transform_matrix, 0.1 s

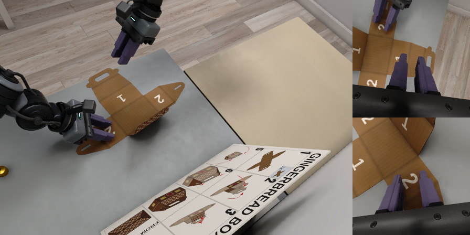R 442 -221 20, 16 65 -74, 97 -23 1, 30. L 328 -122 152, 9 -54 -84, -98 -21 3, 18. Base. Camera 775 -294 681, -37 35 -86, 49 86 13
right matrix: 0.170 0.972 0.160 0.442 0.724 -0.234 0.649 -0.221 0.668 0.006 -0.744 0.020; gripper: 0.030
left matrix: 0.196 -0.977 0.088 0.328 -0.814 -0.212 -0.542 -0.122 0.547 0.035 -0.836 0.152; gripper: 0.018
base: 0.000 0.000 0.000

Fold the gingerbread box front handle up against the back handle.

right matrix: 0.172 0.972 0.159 0.440 0.727 -0.234 0.646 -0.221 0.665 0.004 -0.747 0.017
left matrix: 0.185 -0.977 0.104 0.287 -0.823 -0.212 -0.527 -0.136 0.537 0.012 -0.844 0.122
